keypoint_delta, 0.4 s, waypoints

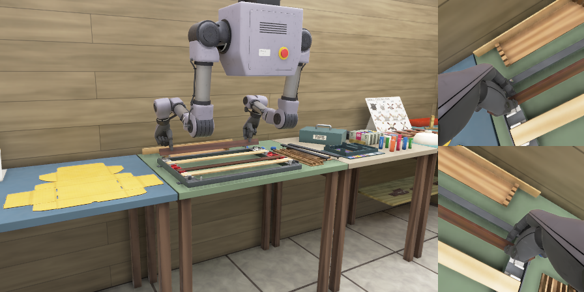R 170 377 1809, 2 91 -42, -43 38 82, 0, tips 15 38 123, 21 54 125, 5 44 63, -12 42 56, -28 39 51. L -239 377 1595, 33 91 -26, 43 -39 -81, 0, tips 15 -38 124, 21 -54 125, 5 -45 63, -12 -42 55, -28 -40 51. Base. Camera 462, 0 22 98, 100 0 0

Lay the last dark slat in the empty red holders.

R542516439521471460523479457t504527487i498474485m500500500r500499501l500500501 L543516440518472461520479458t505471487i498529483m500500500r500500501l500501501 B500500500
